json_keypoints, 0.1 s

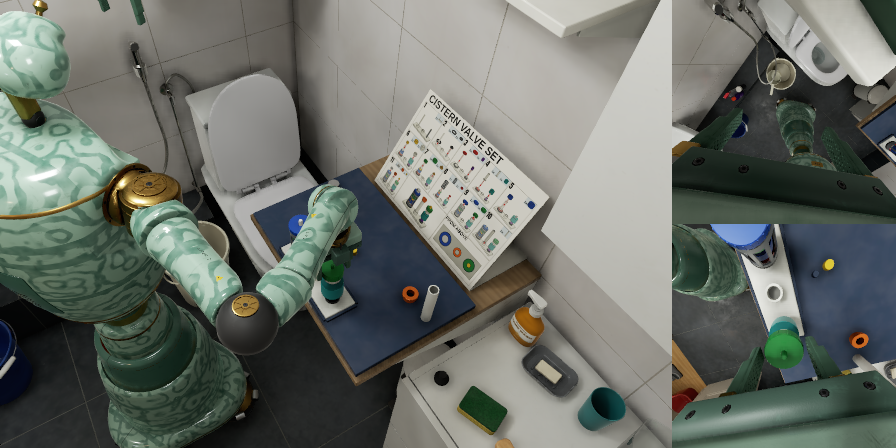R 222 -513 154, 1 1 -100, 85 -53 0, 59. L 478 246 392, 0 0 -100, 0 -100 0, 110. Base. Camera -319 -826 1115, 53 30 -79, 50 -87 1
{"right": {"points": [220.6, -514.0, 274.4, 188.2, -492.1, 154.3, 254.8, -534.0, 154.5]}, "left": {"points": [477.5, 246.0, 512.0, 477.8, 180.8, 392.1, 477.7, 310.8, 391.9]}, "base": [0.0, 0.0, 0.000]}

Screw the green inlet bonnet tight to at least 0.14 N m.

{"right": {"points": [221.1, -514.2, 274.1, 186.6, -495.8, 154.0, 257.2, -530.6, 154.1]}, "left": {"points": [477.5, 246.2, 511.8, 477.9, 181.0, 391.9, 477.7, 311.0, 391.7]}}
